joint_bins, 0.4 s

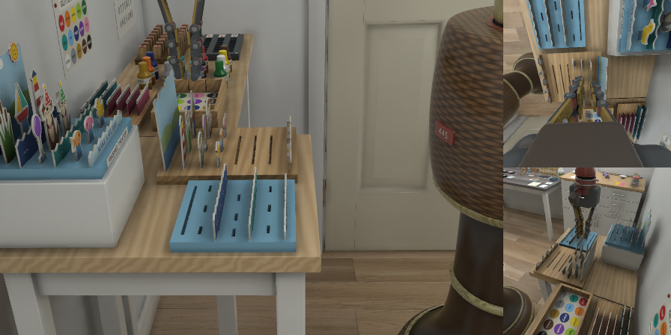R joints 2 24 26 82 1 49 -75, 661 -23 977, 0 1 -100, 95 -31 -1, 13. Torso joints 250. Camera 808 943 1261, -22 -87 -43, -96 26 -4

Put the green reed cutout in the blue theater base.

137 131 129 127 128 125 119 25 128
